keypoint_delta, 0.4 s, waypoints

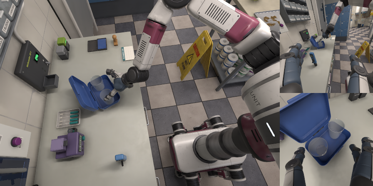R -178 688 377, -68 72 14, 20 -1 98, 126, tips 0 -71 147, 23 94 136, 0 72 147, -23 94 136. L 118 499 -127, -38 17 91, 92 20 35, 126, tips 0 76 145, 23 -74 147, 0 -74 147, -23 -74 147. Camera 818, -2 90 44, 100 2 0

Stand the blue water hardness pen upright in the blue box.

R505496487503500516497500485t500508499i500509493m500489500r500508493
